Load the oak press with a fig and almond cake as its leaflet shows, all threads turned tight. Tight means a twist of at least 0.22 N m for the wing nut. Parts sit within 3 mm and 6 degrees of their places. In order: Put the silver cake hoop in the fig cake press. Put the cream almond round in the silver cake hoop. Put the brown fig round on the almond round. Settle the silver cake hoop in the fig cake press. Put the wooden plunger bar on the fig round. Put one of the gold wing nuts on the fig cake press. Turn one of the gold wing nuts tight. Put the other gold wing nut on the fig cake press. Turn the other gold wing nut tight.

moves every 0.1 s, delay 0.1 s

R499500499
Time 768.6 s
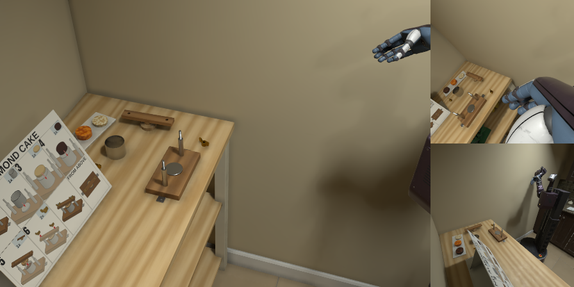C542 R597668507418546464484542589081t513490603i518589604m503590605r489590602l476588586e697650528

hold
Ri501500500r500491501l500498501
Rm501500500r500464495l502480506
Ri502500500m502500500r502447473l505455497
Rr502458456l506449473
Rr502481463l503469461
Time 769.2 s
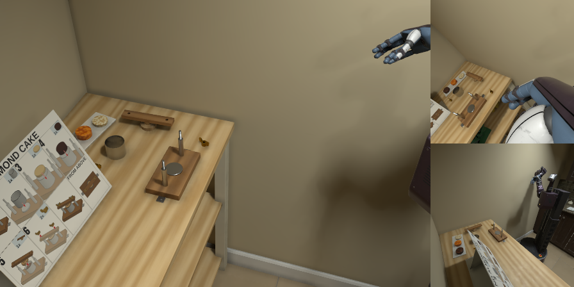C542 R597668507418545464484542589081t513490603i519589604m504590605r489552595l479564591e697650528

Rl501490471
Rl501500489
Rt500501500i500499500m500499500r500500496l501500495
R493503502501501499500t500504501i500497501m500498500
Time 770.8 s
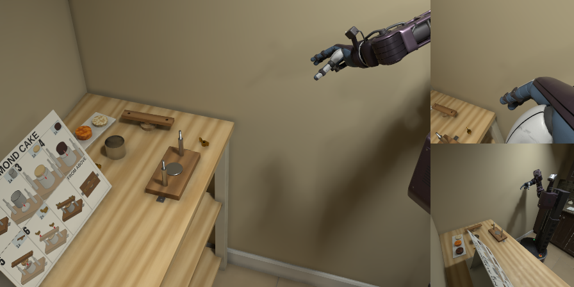C542 R561688523424565501512514598081t513491604i520586605m505588605r492534555l482532550e654647522

hold
hold
B501501501
B504505505
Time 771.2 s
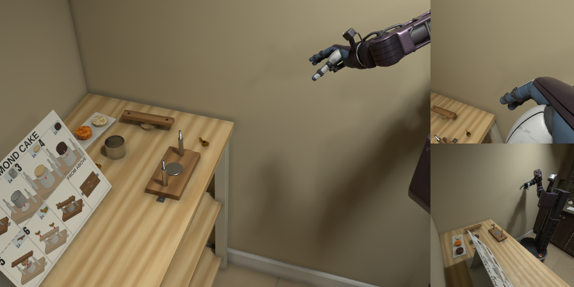C542 R560688524424565501513513598081t513491604i520586605m505588605r492534555l482532550e653646520

B510513513
B518523522
B525532530
B531540538
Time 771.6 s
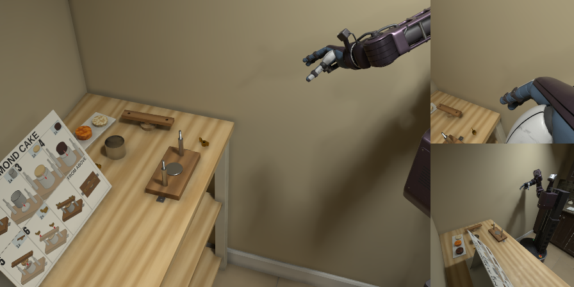C542 R554687521423564499509513599081t513491604i520586605m505588605r492534555l482532550e645646521

B536546545
B539551549
B541554552
B543557555
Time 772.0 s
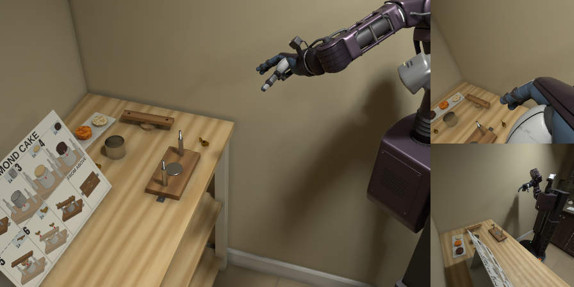C542 R523688512424565490497513599081t513491604i520586605m505588605r492534555l482532550e615646522

B542556554
B541556553
B539552550
B535546545
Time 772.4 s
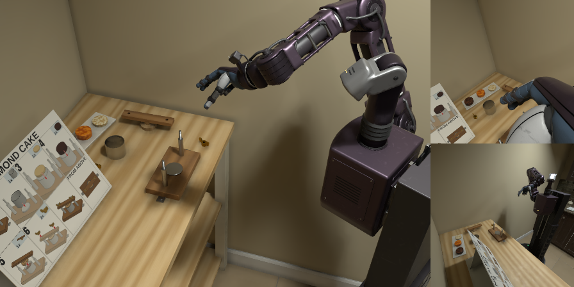C542 R487688494427565478482513598081t513491604i520586605m505588605r492534555l482532550e577646519

B530539538
B524531531
B519524523
B512514514
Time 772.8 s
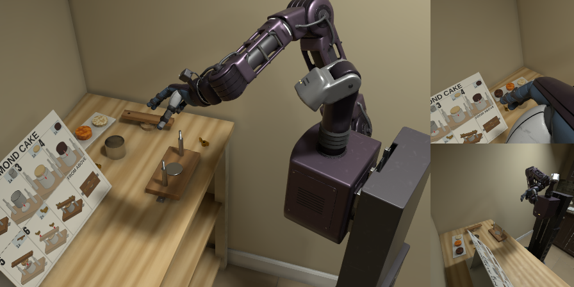C542 R462688477430565470471513595081t513491604i520586605m505588605r492534555l482532550e549646512

hold
hold
hold
hold
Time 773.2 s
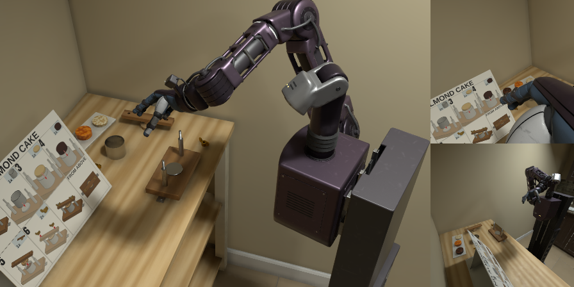C542 R457688473431565468469513594081t513491604i520586605m505588605r492534555l482532550e543646510

hold
R495508507
R495516518501501500500
R493527532502501500500e489513527
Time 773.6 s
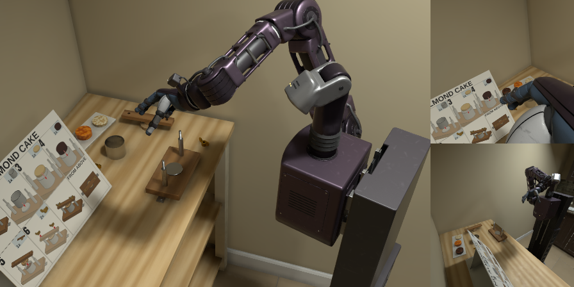C542 R458689474431565468469513594081t513491604i520586605m505588605r492534555l482532550e543646511

R490535542502501499500e486518534
R487542549502501499500e484524539
R486545552502502499500e485529541
R487546552503502499500
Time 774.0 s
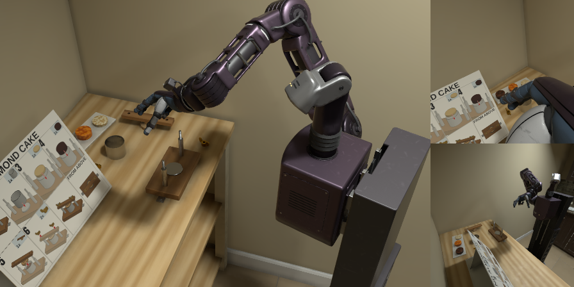C542 R454701489431566471470511595081t513491604i520586605m505588605r492534555l482532550e538653523

R487546552503502499500e487536540
R487546552503502499500e489540540
R487546552502502500500e491548542
R487545552502502500500e495553541
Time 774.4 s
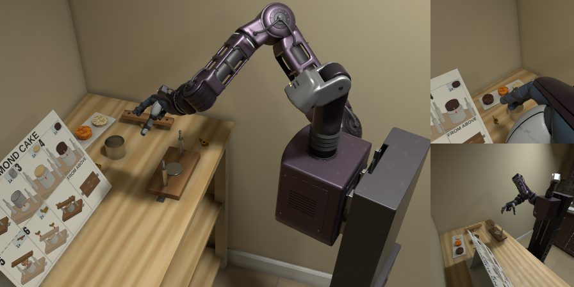C542 R448719510431568475472508596081t513491604i520586605m505588605r492534555l482532550e533666538

R487545552503502500500e498558539
R487545552503502499500e501559534
R487545552503502499500e503556527
R487545552503502500500e504550520
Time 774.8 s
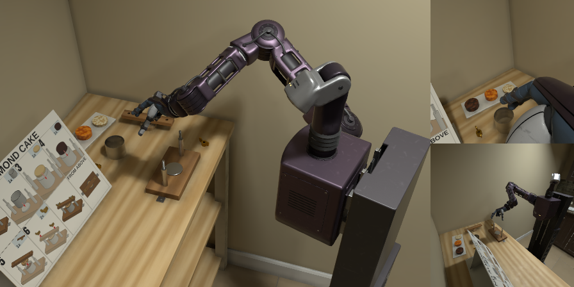C542 R443737530431569478475505597081t513491604i520586605m505588605r492534555l482532550e532688553

R486545551503502500500e504547515
R485545548503502500500e500540508
R484545543502502500500e493536501
R481546533502502500500
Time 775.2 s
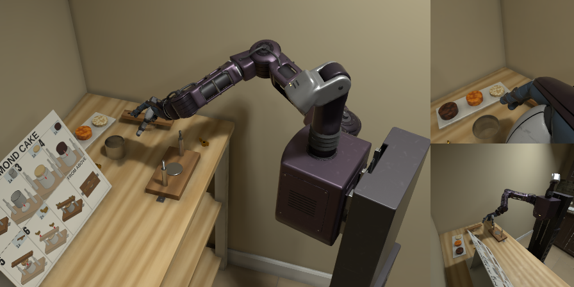C542 R438755551431571482477502597081t513491604i520586605m505588605r492534555l482532550e533706560

R479544523
R480535510
R484524500e483517487
R490511495
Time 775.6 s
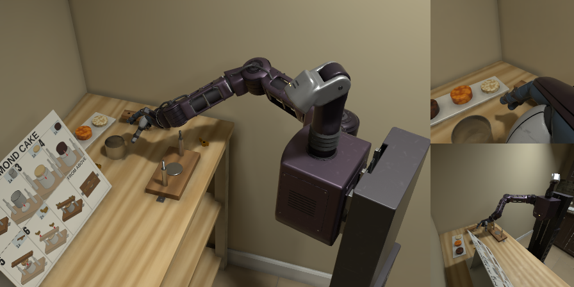C542 R430772562432571485479500598081t513491604i520586605m505588605r492534555l482532550e528719557

R496503497
hold
hold
hold
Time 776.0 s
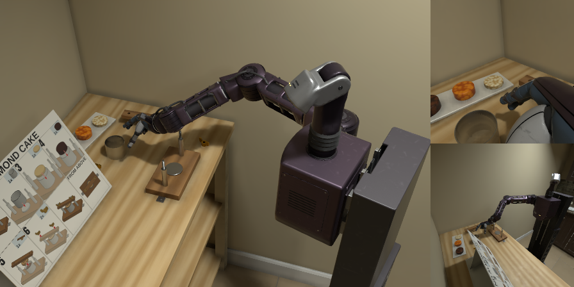C542 R428776561431571485479500598081t513491604i520586605m505588605r492534555l482532550e525721554

hold
hold
R500498497
hold
R500498497
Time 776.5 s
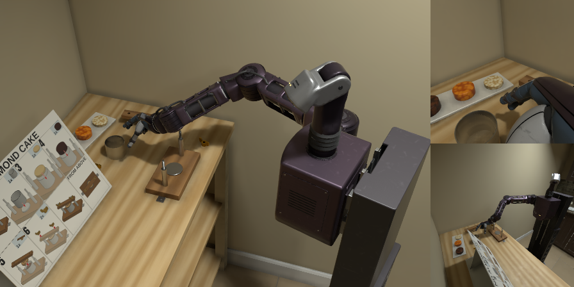C542 R428775561431571485479500598081t513491604i520586605m505588605r492534555l482532550e525720554

hold
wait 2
R495504502
R489510506
R482516508
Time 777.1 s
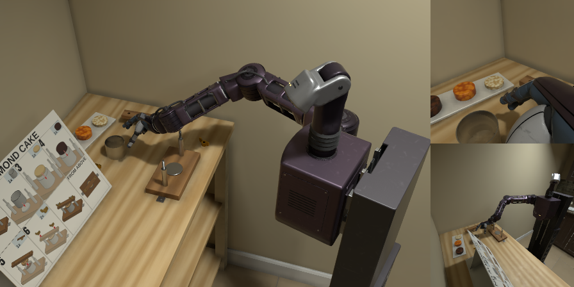C542 R427775561431571485479500598081t513491604i520586605m505588605r492534555l482532550e524721554

R480518508
R482518505
R485517502
R488515499
